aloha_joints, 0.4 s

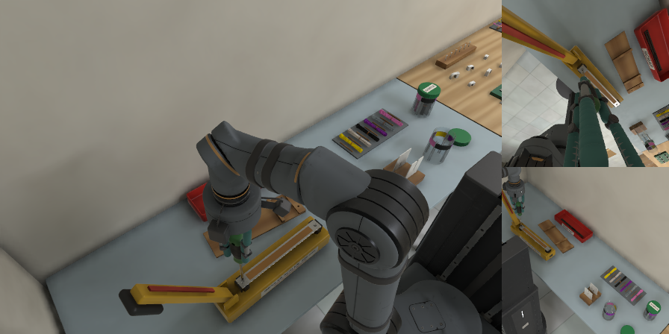R joints 27 49 1 107 -24 85 -103, 264 -337 233, 0 0 -100, 3 -100 0, 31. Torso joints 703. Base. Camera 452 -4 924, -38 -54 -75, -80 60 -4
[0.477, 0.859, 0.016, 1.871, -0.427, 1.486, -1.802, 0.24, 0.703, 0.000, 0.000, 0.000]

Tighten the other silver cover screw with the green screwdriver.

[0.475, 0.862, 0.018, 1.876, -0.423, 1.477, -1.797, 0.15, 0.703, 0.000, 0.000, 0.000]
